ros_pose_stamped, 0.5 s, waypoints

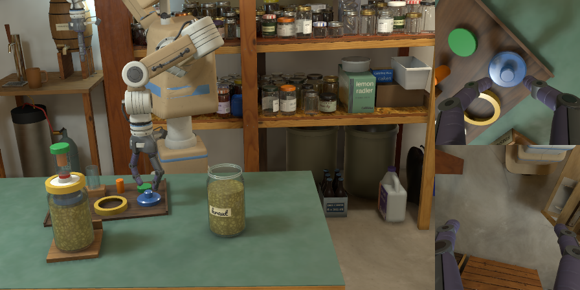R 341 -225 298, 0 0 -100, 0 100 0, 126, tips 0 -74 146, 0 74 147. L 171 588 67, 0 1 -100, -65 76 1, 42, tips 0 29 146, 0 -29 147. Base. Camera 224 1935 668, -18 -92 -35, -98 20 -5
right_pose: {position: {x: 0.3406, y: -0.2253, z: 0.2981}, orientation: {x: -0.001, y: -1.000, z: -0.001, w: 0.000}}
right_gripper: {position: 0.1261}
right_thumb: {thumb_x: 0.0000, thumb_y: -0.0744, thumb_z: 0.1461}
right_index: {index_x: 0.0000, index_y: 0.0736, index_z: 0.1467}
left_pose: {position: {x: 0.1713, y: 0.5879, z: 0.0674}, orientation: {x: -0.344, y: 0.939, z: 0.003, w: 0.001}}
left_gripper: {position: 0.0416}
left_thumb: {thumb_x: 0.0000, thumb_y: 0.0294, thumb_z: 0.1462}
left_index: {index_x: 0.0000, index_y: -0.0288, index_z: 0.1469}
base: {forward: 0.0000, left: 0.0000, turn_left: 0.000}

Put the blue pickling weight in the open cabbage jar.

right_pose: {position: {x: 0.3405, y: -0.2252, z: 0.2981}, orientation: {x: -0.001, y: -1.000, z: -0.001, w: 0.000}}
left_pose: {position: {x: 0.1709, y: 0.5881, z: 0.0440}, orientation: {x: -0.352, y: 0.936, z: 0.002, w: 0.000}}
left_gripper: {position: 0.0414}
left_thumb: {thumb_x: 0.0000, thumb_y: 0.0295, thumb_z: 0.1461}
left_index: {index_x: 0.0000, index_y: -0.0289, index_z: 0.1468}
base: {forward: 0.0000, left: -0.0001, turn_left: 0.000}
